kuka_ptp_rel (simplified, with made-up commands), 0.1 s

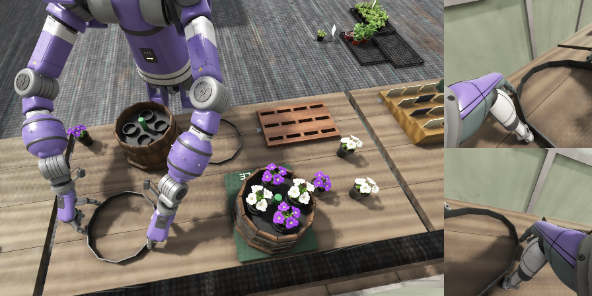R joints 70 29 -78 61 50 -33 53, 618 -127 22, 1 31 -95, 100 -6 0, 61, tips 15 -5 124, 15 99 125, 6 43 75, -10 40 66. L joints 87 23 -115 50 90 -15 37, 634 121 24, -2 -30 -95, -100 6 0, 62, tips 15 6 125, 15 -99 126, 6 -44 74, -10 -40 67. Torso joints 511. Base. Camera 754 395 838, -51 -9 -86, -13 99 -3

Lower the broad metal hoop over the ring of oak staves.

R: PTP_REL {A1 -0.01, A2 -0.59, A3 0.03, A4 -0.51, A5 -0.24, A6 -0.01, A7 0.14}
R: GRIP(61.2)
L: PTP_REL {A1 -0.04, A2 -0.65, A3 -0.21, A4 -0.37, A5 -0.57, A6 0.00, A7 0.92}
